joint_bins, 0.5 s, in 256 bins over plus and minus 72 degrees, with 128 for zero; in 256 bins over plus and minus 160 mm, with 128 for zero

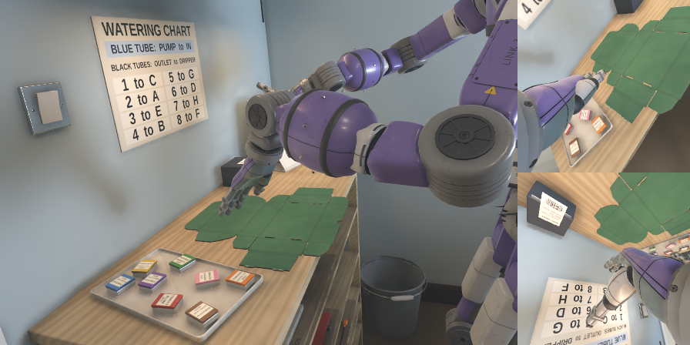R joints 64 48 -73 102 11 -32 -91, 605 -142 1104, 97 12 22, 14 46 -88, 96, tips 15 -12 123, 21 106 124, 4 106 125, -13 107 122. L joints 30 43 -23 100 48 -79 0, 439 259 938, -19 9 -98, -89 41 21, 29, tips 55 -104 74, 27 -143 97, 4 -153 102, -17 -145 97. Torso joints 538. Base. Camera 173 869 1241, 39 -87 -30, -92 -37 -11

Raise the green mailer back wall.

127 117 151 119 194 83 174 255 128 128 128 128 128 128 128 128 128 128 128 128 128 128 128 128 128 128 128 79 128 128 128 128 128 128 128 128 128 128 128 128 128 128 128 128
